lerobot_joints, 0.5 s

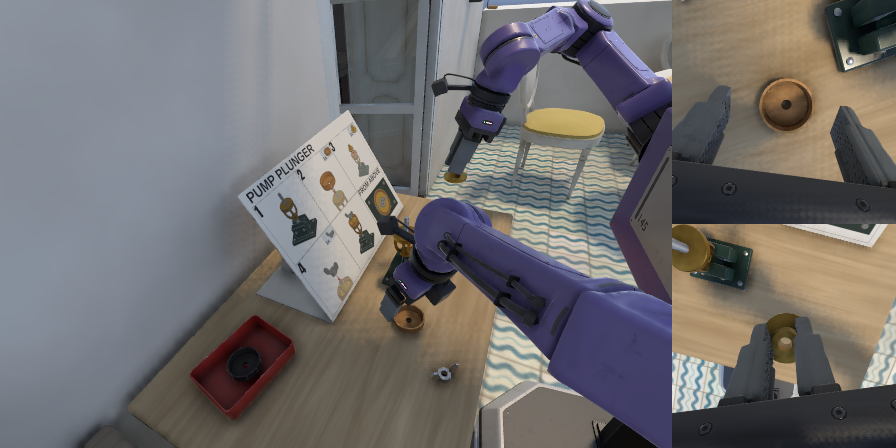R joints 138 51 69 123 81 94 23, 435 -143 208, 30 8 -95, 27 -96 0, 21. L joints 129 43 51 119 84 61 14, 484 116 73, 27 -20 -94, -61 -79 -1, 84. Torso joints 692. Base. Camera 433 511 547, 32 -73 -60, -94 -32 -10
{"right_j1.pos": 137.9, "right_j2.pos": 51.3, "right_j3.pos": 68.7, "right_j4.pos": 122.8, "right_j5.pos": 81.3, "right_j6.pos": 93.9, "right_j7.pos": 23.4, "right_grip.pos": 23, "left_j1.pos": 129.3, "left_j2.pos": 43.0, "left_j3.pos": 51.4, "left_j4.pos": 119.3, "left_j5.pos": 83.7, "left_j6.pos": 60.7, "left_j7.pos": 14.3, "left_grip.pos": 89, "t1.pos": 691.9, "forward.pos": 0.0, "left.pos": 0.0, "turn_left.pos": 0.0}

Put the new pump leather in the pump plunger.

{"right_j1.pos": 138.0, "right_j2.pos": 51.3, "right_j3.pos": 68.7, "right_j4.pos": 122.8, "right_j5.pos": 81.2, "right_j6.pos": 93.9, "right_j7.pos": 23.3, "right_grip.pos": 0, "left_j1.pos": 128.0, "left_j2.pos": 42.9, "left_j3.pos": 50.8, "left_j4.pos": 120.2, "left_j5.pos": 82.6, "left_j6.pos": 59.0, "left_j7.pos": 15.6, "left_grip.pos": 89, "t1.pos": 692.0, "forward.pos": 0.0, "left.pos": 0.0, "turn_left.pos": 0.0}
